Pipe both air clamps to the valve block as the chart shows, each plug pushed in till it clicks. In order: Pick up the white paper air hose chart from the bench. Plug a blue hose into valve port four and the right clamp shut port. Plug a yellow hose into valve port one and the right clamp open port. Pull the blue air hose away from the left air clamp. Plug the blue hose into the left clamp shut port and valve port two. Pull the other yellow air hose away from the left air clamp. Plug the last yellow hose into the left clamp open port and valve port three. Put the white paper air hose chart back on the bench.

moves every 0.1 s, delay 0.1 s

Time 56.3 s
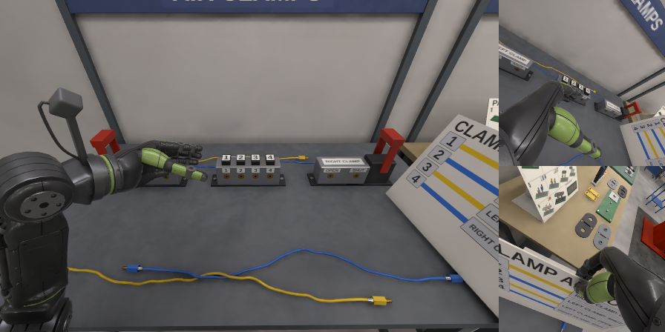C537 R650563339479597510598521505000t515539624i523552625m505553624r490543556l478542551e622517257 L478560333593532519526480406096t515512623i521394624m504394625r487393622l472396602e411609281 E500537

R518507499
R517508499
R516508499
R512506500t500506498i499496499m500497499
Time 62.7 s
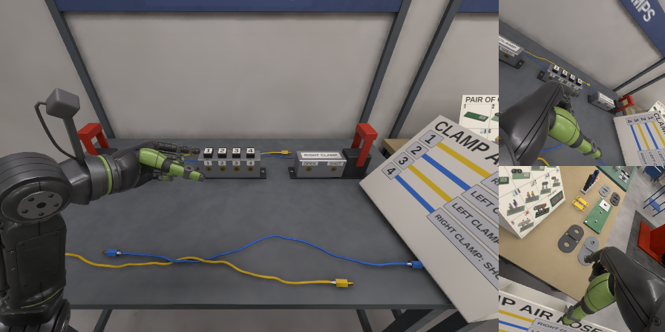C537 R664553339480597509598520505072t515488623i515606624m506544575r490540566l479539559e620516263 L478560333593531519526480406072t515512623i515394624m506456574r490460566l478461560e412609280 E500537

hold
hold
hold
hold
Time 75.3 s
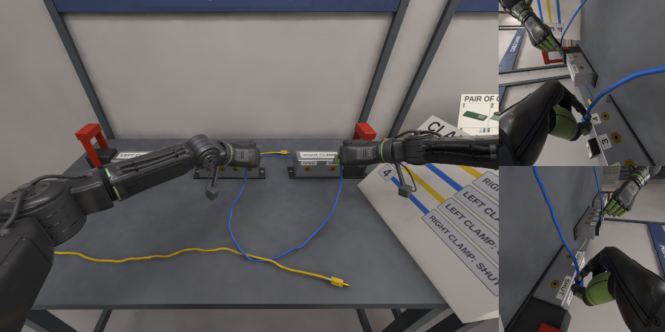C537 R576604393500564577400499500003t519535624i515561626m507546562r490543555l478542550e603533294 L501605392500564577400500500005t515469625i516443626m507455563r490457556l478458551e420567308 E500537

hold
Rt499512496i502489496
R498498498 L499498497
hold
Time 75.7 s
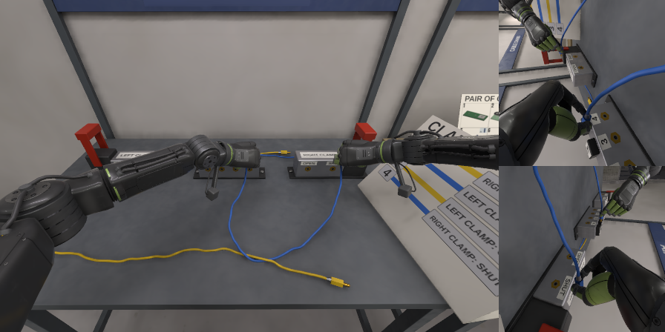C537 R576604393500565576400500500003t519535624i515561626m507546562r490543555l478542550e603533294 L501605392500564577400500500005t515469625i516443626m507455563r490457556l478458551e420567307 E500537

L498499498
Rt498511497m500499500
Lt500484495
hold
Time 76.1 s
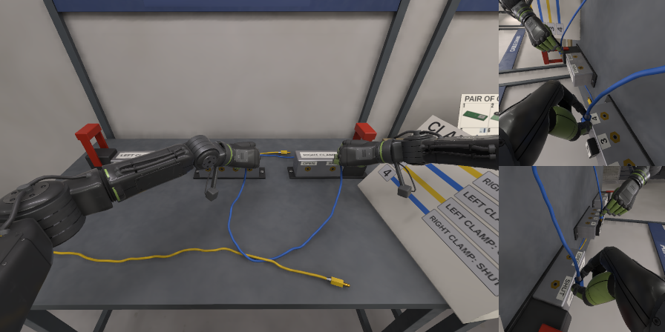C537 R576604393500565576400500500003t518535624i516561625m507545562r490543555l478542550e603533294 L501605392500564577400500500005t515469625i516443626m507455563r490457556l478458551e419567307 E500537

hold
hold
hold
hold
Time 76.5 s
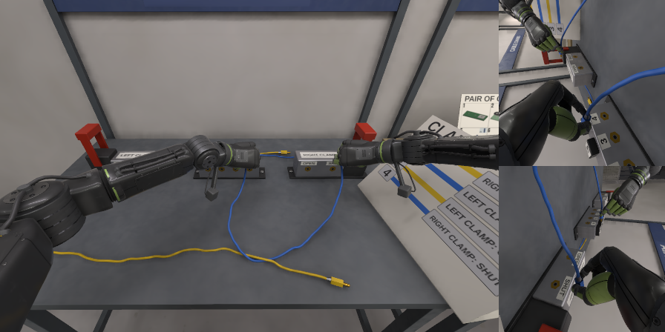C537 R576604393500565576400500500003t517535624i516561625m507545562r490543555l478542550e603533294 L501605392500564577400500500004t514469625i516443626m507455563r490457556l478458551e419567307 E500537

R499510495500497500500t499514495i502486496r500500501e487499509 L502511496t501482495i503517494
R499513494500496500500t499515495e483499512 L505523493t501481494i503518493
Rt500518493i503482494e490500506 L504520494
L501507496
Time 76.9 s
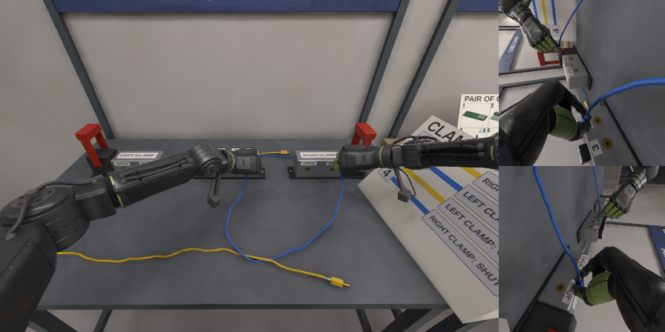C537 R576608392497565576400500497002t517536624i515561626m507545562r490543556l478542551e599533296 L502612390500565576400500500004t513469625i516444626m507455563r490457556l478458551e420569307 E500537

Rt500514495i503485495
L499499498
hold
hold
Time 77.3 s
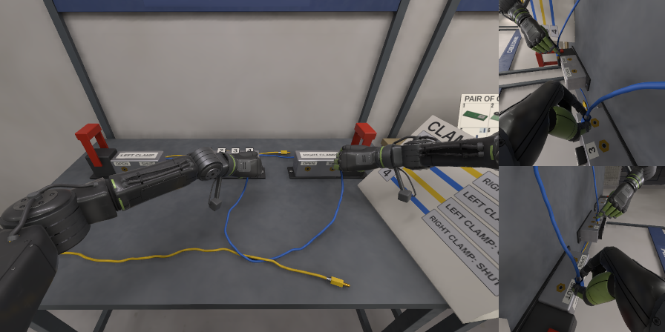C537 R576608392497565576400499497002t517536624i516561626m507545562r490543556l478542551e599533296 L502612390500564577400500500004t513469625i516444626m507455563r490457556l478458551e420571307 E500537

R499499499
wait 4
L499499499
R499499498 L500501499500499500500
R499500498501500499500 L500502499
R499500498 L500501500
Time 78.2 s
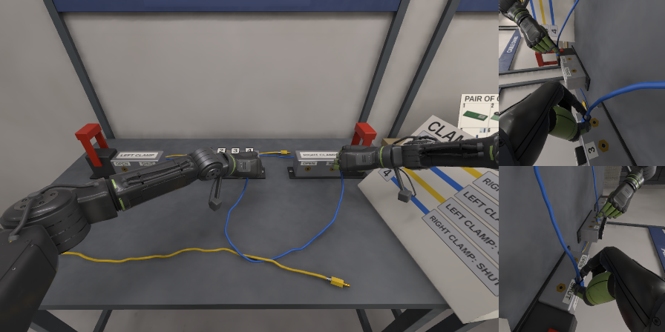C537 R576608392497565576400499497002t517536624i516561626m507545562r490543556l478542551e599533296 L502613390500564576400500499004t513469625i516444626m507455563r490457556l478458551e421571307 E500537

R500500498 L499501500
R500500497 L499501499
L499501499
R499499498e496500503 L500501500
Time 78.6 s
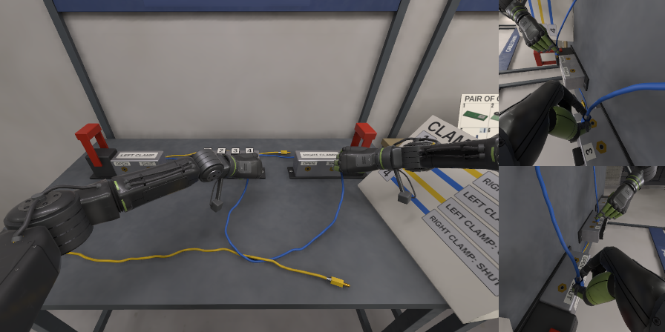C537 R576609391498564577400500497002t517536624i516561626m507545562r490543556l478542551e600533296 L502614391499565576400500499004t513469625i516444626m507455563r490457556l478458551e421572307 E500537

R499500498 L500502500
L500501499
R499500498 L500501499
R499500497 L500501499
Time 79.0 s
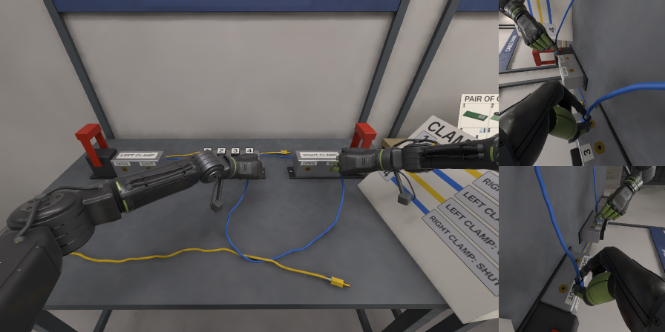C537 R576609391498564577400500497002t517536624i516561626m507545562r490543556l478542551e599533296 L503615391499565576400500499004t513469625i516444626m507455563r490457556l478458551e422572307 E500537

R499500497500499499500 L500501499
L500501499500499501500
R499500498 L500501500
L499502500
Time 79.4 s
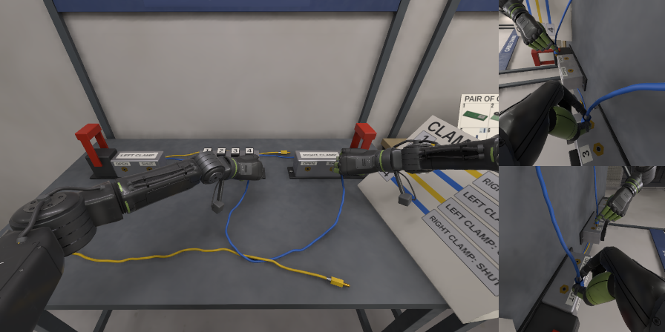C537 R576610391497564577400501496002t517536624i516561626m507545562r490543556l478542551e599533296 L503616391499564576400500499004t513469625i516444626m507455563r490457556l478458551e422573307 E500537

R500500498 L499502499
R499500498 L500501499
R499500497e497501503 L500501499
Re496500503 L499501499
